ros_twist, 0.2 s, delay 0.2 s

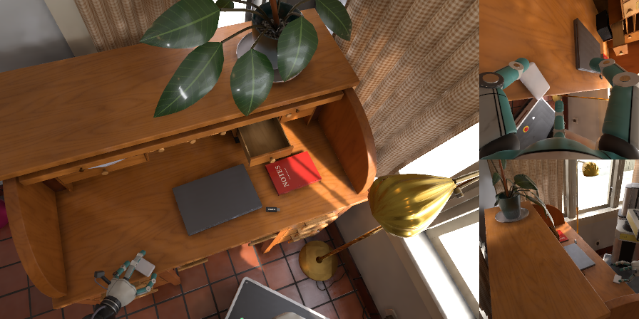R 632 -41 75, 4 -86 -51, -85 -29 43, 103, tips 0 -60 147, 52 30 147, -51 30 146. Camera 327 -16 1254, 13 -41 -90, -90 -43 6

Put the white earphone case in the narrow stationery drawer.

twist: {linear: {x: -0.001, y: -0.002, z: 0.018}, angular: {x: 0.00, y: 0.00, z: 0.00}}
gripper: {position: 0.103}
thumb: {thumb_x: 0.000, thumb_y: 0.000, thumb_z: 0.000}
index: {index_x: 0.000, index_y: 0.000, index_z: 0.000}
middle: {middle_x: 0.000, middle_y: 0.000, middle_z: 0.000}
